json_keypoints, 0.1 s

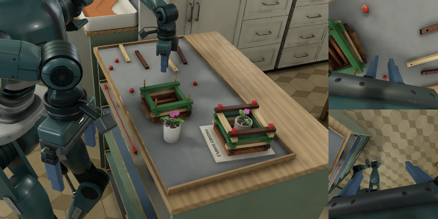R 366 -311 290, 0 0 -100, 0 -100 0, 110. L 320 396 98, 0 0 -100, -13 99 0, 26. Base. Camera 651 -709 781, -22 76 -61, 95 31 5
{"right": {"points": [366.4, -310.9, 410.4, 366.5, -245.8, 290.4, 366.4, -375.8, 290.3]}, "left": {"points": [320.0, 395.7, 217.7, 317.4, 418.9, 97.8, 323.3, 373.5, 97.6]}, "base": [0.0, 0.0, 0.000]}

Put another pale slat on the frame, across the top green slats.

{"right": {"points": [366.6, -310.9, 410.3, 366.6, -245.9, 290.3, 366.6, -375.9, 290.3]}, "left": {"points": [311.5, 446.2, 214.7, 316.7, 471.6, 94.8, 307.3, 421.7, 94.6]}, "base": [-0.1, 0.0, 0.000]}
